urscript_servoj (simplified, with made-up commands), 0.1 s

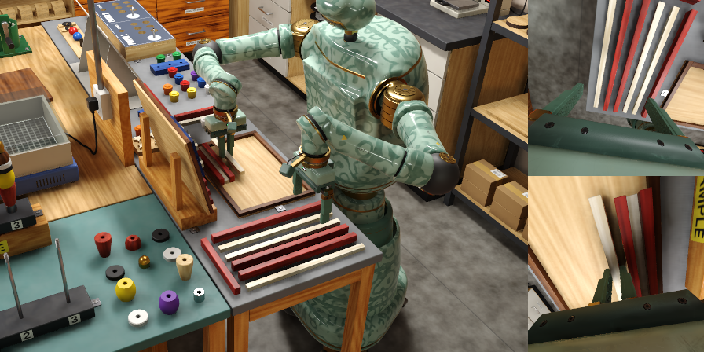R joints 91 27 -81 110 123 -119 32, 448 -77 40, -1 0 -100, 100 1 -1, 15. L joints 101 72 -71 112 151 -138 94, 439 372 157, -2 -1 -100, 1 -100 1, 110. Torso joints 248. Base. Camera 1143 1408 1101, -40 -72 -57, -88 47 3
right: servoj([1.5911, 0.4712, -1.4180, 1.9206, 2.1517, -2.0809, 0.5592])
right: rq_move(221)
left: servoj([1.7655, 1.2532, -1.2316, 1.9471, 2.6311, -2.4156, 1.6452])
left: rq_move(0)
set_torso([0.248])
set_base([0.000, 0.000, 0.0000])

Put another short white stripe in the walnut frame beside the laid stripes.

right: servoj([1.5468, 0.4722, -1.4059, 1.9272, 2.1085, -2.0880, 0.5612])
right: rq_move(255)
left: servoj([1.7748, 1.2539, -1.2333, 1.9480, 2.6408, -2.4226, 1.6517])
set_torso([0.246])
set_base([0.000, 0.000, -0.0003])
